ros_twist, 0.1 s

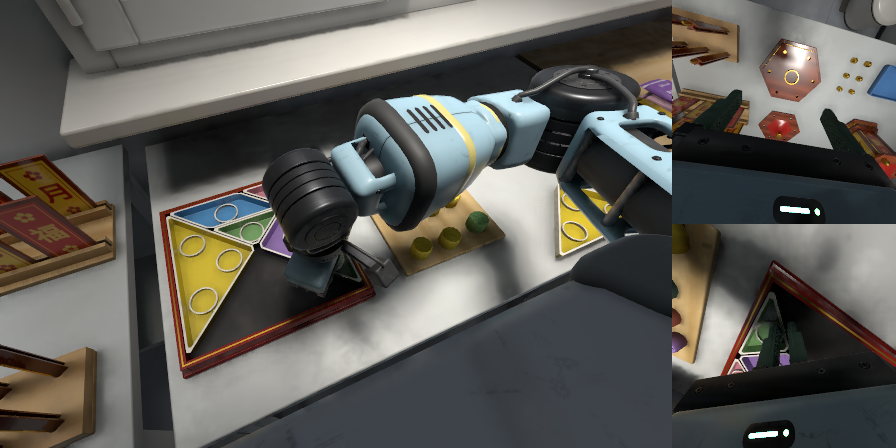R 410 -99 32, 12 -12 -99, -71 69 -16, 13. L 405 561 308, 0 0 -100, 0 100 0, 110. Base. Head -23 55. Camera 212 -28 454, 53 -22 -82, -39 -92 0

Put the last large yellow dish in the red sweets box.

right_twist: {linear: {x: -0.007, y: -0.019, z: 0.139}, angular: {x: 0.00, y: 0.00, z: 0.00}}
right_gripper: {position: 0.013}
left_twist: {linear: {x: 0.000, y: 0.000, z: 0.000}, angular: {x: 0.00, y: 0.00, z: 0.00}}
left_gripper: {position: 0.110}
cmd_vel: {linear: {x: 0.000, y: 0.000}, angular: {z: 0.00}}
head: {pan: 0.00, tilt: 0.00}
